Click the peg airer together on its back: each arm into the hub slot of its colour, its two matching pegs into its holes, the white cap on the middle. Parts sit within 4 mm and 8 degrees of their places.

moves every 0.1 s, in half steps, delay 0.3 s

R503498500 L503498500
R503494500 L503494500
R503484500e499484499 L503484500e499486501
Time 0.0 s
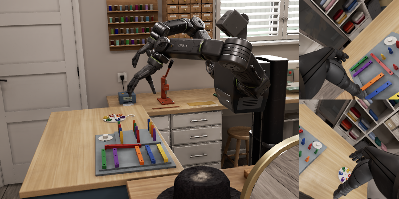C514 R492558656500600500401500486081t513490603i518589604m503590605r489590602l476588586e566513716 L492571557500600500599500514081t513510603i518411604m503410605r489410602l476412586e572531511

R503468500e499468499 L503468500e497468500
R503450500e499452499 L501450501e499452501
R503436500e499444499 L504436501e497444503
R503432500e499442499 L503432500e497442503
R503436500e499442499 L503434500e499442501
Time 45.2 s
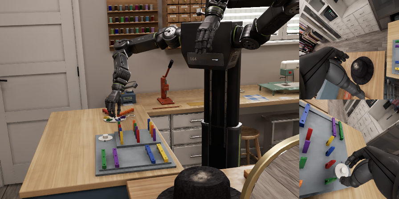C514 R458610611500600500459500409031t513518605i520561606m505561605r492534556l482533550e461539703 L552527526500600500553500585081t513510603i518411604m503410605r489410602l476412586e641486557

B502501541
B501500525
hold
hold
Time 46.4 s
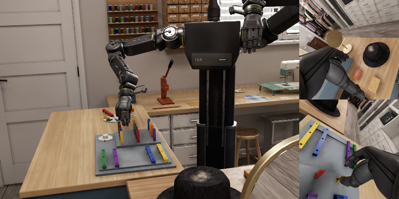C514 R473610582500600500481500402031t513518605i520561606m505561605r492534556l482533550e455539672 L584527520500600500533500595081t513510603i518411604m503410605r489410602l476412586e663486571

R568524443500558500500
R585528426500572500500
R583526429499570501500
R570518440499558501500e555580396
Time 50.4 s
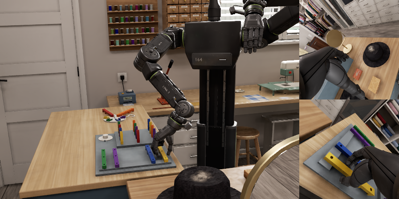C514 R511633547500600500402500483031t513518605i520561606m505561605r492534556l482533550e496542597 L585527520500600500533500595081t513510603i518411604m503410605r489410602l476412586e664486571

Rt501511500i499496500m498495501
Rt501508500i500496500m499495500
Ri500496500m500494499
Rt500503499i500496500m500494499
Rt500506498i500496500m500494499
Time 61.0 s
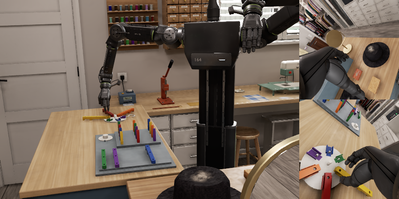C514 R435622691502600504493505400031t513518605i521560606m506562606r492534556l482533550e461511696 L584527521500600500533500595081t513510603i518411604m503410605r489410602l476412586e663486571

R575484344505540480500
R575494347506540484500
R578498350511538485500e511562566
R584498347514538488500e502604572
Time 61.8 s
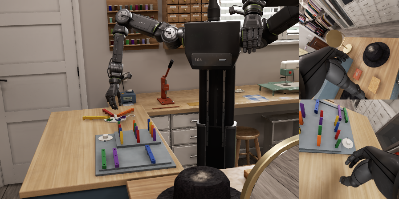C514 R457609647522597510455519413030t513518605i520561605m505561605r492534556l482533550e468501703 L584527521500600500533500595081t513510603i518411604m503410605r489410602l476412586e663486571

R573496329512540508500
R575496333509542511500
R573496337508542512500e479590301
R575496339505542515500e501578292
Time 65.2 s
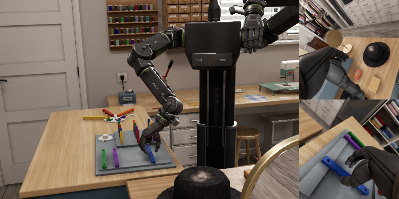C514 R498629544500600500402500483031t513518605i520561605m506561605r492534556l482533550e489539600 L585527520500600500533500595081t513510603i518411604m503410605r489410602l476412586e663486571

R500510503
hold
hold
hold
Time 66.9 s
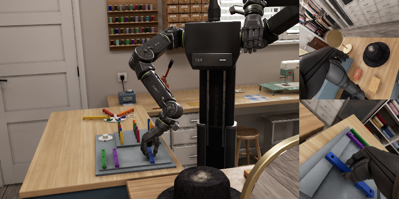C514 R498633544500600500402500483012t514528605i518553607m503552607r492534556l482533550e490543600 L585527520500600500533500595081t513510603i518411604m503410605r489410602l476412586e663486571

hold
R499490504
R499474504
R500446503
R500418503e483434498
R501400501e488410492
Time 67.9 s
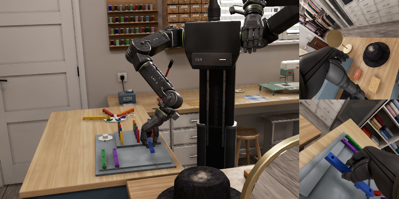C514 R498620544500600500402500482012t512528605i518552607m503552608r492534556l482533550e487534600 L585527520500600500533500595081t513510603i518411604m503410605r489410602l476412586e664486571

hold
R497494503500500500500
hold
hold
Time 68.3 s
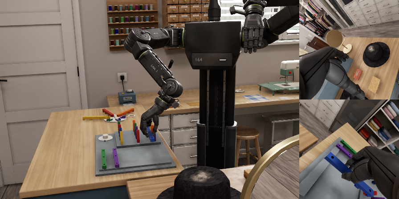C514 R498610544500600500402500483012t512528605i518552607m503552608r492534556l482533550e486523599 L585527520500600500533500595081t513510603i518411604m503410605r489410602l476412586e663486571

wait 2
B501501499
B506505489
B514511471
R501500499 B523517454
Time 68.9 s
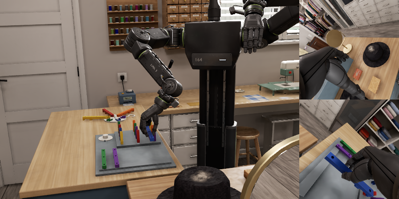C514 R498610544500600500402500483012t512528605i518552607m503552608r492534556l482533550e486522600 L585527520500600500533500595081t513510603i518411604m503410605r489410602l476412586e663486571

B528521446
B526520450
B519514464
B508506484
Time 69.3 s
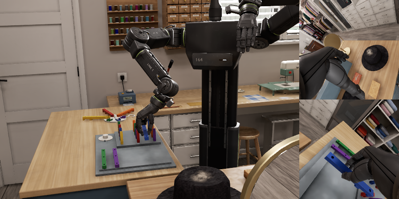C514 R490610546500600499400500491012t512528605i518552607m503552608r492534556l482533550e483522601 L574527514500600500541500591081t513510603i518411604m503410605r489410602l476412586e655486553

hold
hold
hold
hold
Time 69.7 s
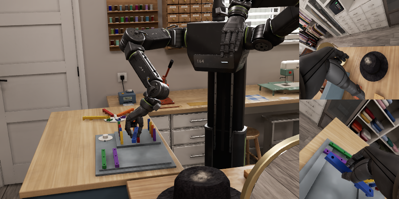C514 R483611544500600500400500500012t512528605i518552607m503552608r492534556l482533550e481522603 L564528505500600501549499587081t513510603i518411604m503410605r489410602l476412586e651486544

hold
hold
hold
hold
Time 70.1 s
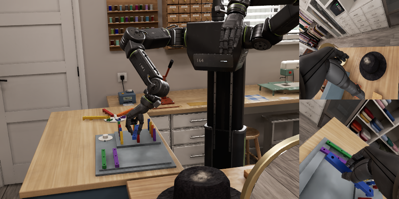C514 R483610547500600500400500500012t512528605i518552607m503552608r492534556l482533550e481522602 L565527508500600500548500588081t513510603i518411604m503410605r489410602l476412586e650486544

hold
hold
hold
hold
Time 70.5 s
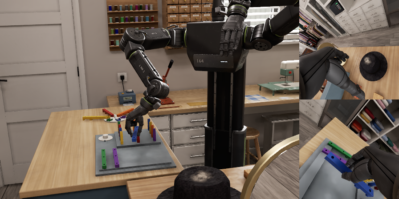C514 R483610546500600500400500500012t512528605i518552607m503552608r492534556l482533550e481522602 L565527507500600500548500587081t513510603i518411604m503410605r489410602l476412586e651486544

R500498500
R500490503
R500478506e503476500
R500462506e505464497
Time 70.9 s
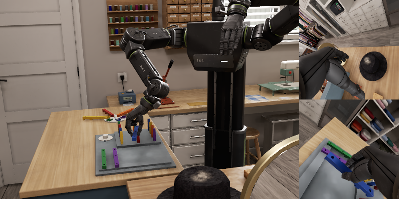C514 R483610546500600500400500500012t512528605i518552607m503552608r492534556l482533550e481522602 L564527507500600500548500588081t513510603i518411604m503410605r489410602l476412586e651486544

R500452503e504454501
R501452501e502460504
R501460501
R500474503
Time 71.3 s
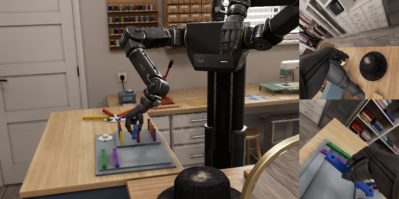C514 R483607546500600499400500500012t512528605i518552607m503552608r492534556l482533550e481517602 L565527507500600500548500587081t513510603i518411604m503410605r489410602l476412586e651486544

hold
hold
hold
hold
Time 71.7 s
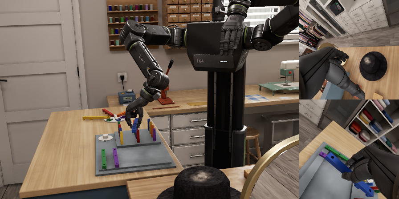C514 R483601546500600500400500500012t512528605i518552607m503552608r492534556l482533550e481514603 L565527507500600500548500588081t513510603i518411604m503410605r489410602l476412586e651486544

B497498500
B489491500
B477481500
B466471501
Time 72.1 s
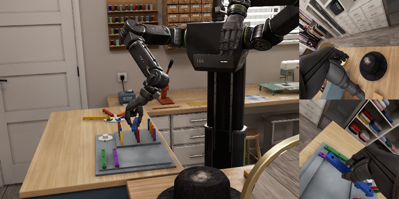C514 R483601546500600500400500500012t512528605i518552607m503552608r492534556l482533550e481514603 L564527507500600500548500587081t513510603i518411604m503410605r489410602l476412586e651486544

B459464501
B455460500
B454460500
B458464500
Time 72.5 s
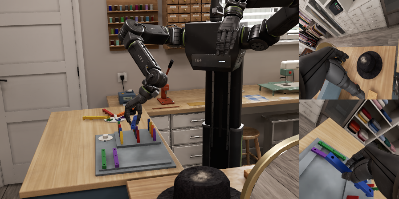C514 R481601557499600500400499500012t512528605i518552607m503552608r492534556l482533550e479513614 L563528519500600501548499588081t513510603i518411604m503410605r489410602l476412586e649486554

B466471501
B476480500
B488490500
hold
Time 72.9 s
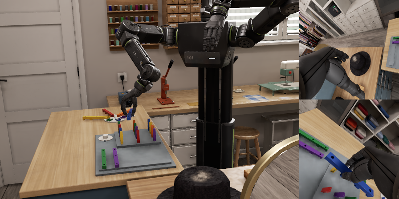C514 R475600585500600499400500500012t512528605i518552607m503552608r492534556l482533550e474514641 L556527547500600500548500588081t513510603i518411604m503410605r489410602l476412586e643486582

hold
hold
hold
hold
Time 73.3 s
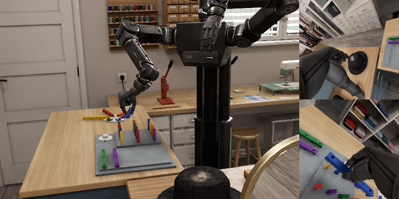C514 R475601588500600500400500500012t512528605i518552607m503552608r492534556l482533550e473514645 L556527550500600500548500588081t513510603i518411604m503410605r489410602l476412586e642486586

hold
hold
hold
hold
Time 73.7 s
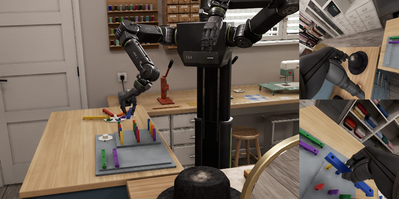C514 R475600588500600500400500500012t512528605i518552607m503552608r492534556l482533550e473513645 L556527549500600500548500588081t513510603i518411604m503410605r489410602l476412586e642486586

hold
hold
hold
hold
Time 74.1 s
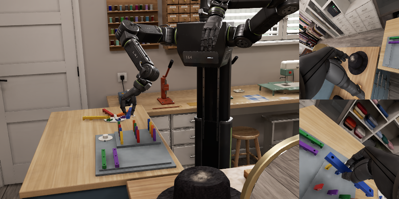C514 R475601587500600500400500500012t512528605i518552607m503552608r492534556l482533550e473514645 L556528549500600500548500588081t513510603i518411604m503410605r489410602l476412586e642486586

R500498506500496497500
R498500509501492496500
R494500519502478491500
R489498533508464488500
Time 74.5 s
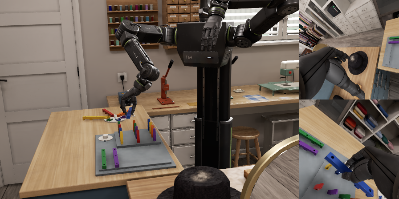C514 R475601588500600500400500500012t512528605i518552607m503552608r492534556l482533550e473513645 L556527549500600500548500588081t513510603i518411604m503410605r489410602l476412586e642486586

R486498552512446484500
R484498566516432482500
R484498575519422482500e430506599
R483500579522416485500e427526614
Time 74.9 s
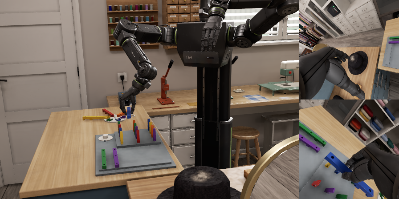C514 R474601590504600502401504487012t512528605i518552607m503552608r492534556l482533550e470512648 L556528549500600500548500588081t513510603i518411604m503410605r489410602l476412586e642486586

R483500579522416487500e430544623
R482500577521416489500e444546616
R482498577519416488500e454544617
R482498577519414488500
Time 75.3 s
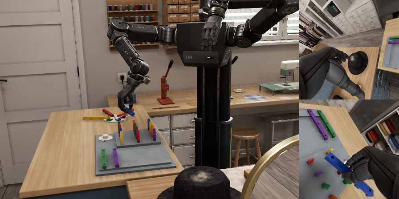C514 R472601602510598516416517449012t512528605i518552607m503552608r492534556l482533550e459512663 L556527549500600500548500588081t513510603i518411604m503410605r489410602l476412586e642486586

R482498577515414486500
R483500576513414485500e483518597
R481500575511414485500
R480500573509414484500
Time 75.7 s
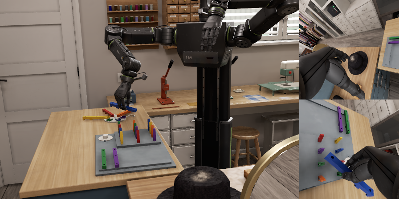C514 R468601616505595532454530417012t512528605i518552607m503552608r492534556l482533550e450519686 L556527549500600500548500588081t513510603i518411604m503410605r489410602l476412586e642486586

R478500572506414484500
R480498570505414483500
R481500569505414483500
R482502568503414481500
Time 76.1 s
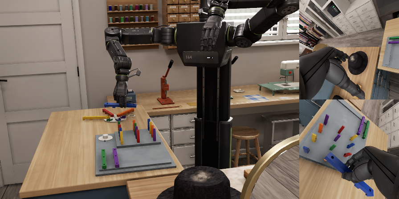C514 R466601627498593537493537407012t512528605i518552607m503552608r492534556l482533550e449521697 L556527549500600500548500588081t513510603i518411604m503410605r489410602l476412586e642486586

R482512568503414481500
R484522566502412480500
R484532566500412479500
R485540565502412477500
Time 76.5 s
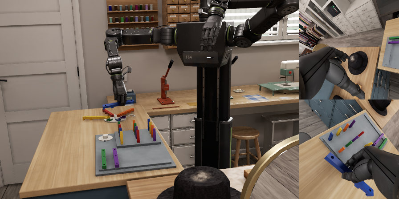C514 R462601638490593536539537416012t512528605i518552607m503552608r492534556l482533550e450523708 L556527549500600500548500588081t513510603i518411604m503410605r489410602l476412586e642486586

R485544562500412476500e498514485
R486546560499412475500e497512479
R486546560496412472500e497512476
R486544560491414471500
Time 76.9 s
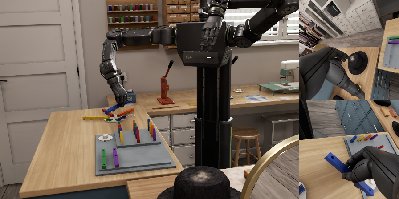C514 R459607649485594529581529449012t512528605i518552607m503552608r492534556l482533550e450526712 L556527549500600500548500588081t513510603i518411604m503410605r489410602l476412586e642486586

R489544560489416471500
R489544557486418471500
R492546557483422471500
R492546554482426473500
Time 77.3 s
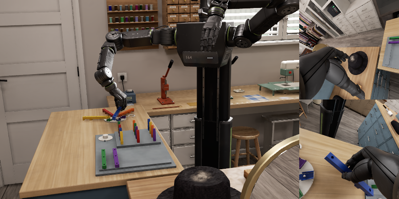C514 R457614657488597520598515487012t512528605i518552607m503552608r492534556l482533550e450527709 L556527549500600500548500588081t513510603i518411604m503410605r489410602l476412586e642486586

R494546548482434476500
R494546540483444480500
R497542530486458485500
R498536520491474492500
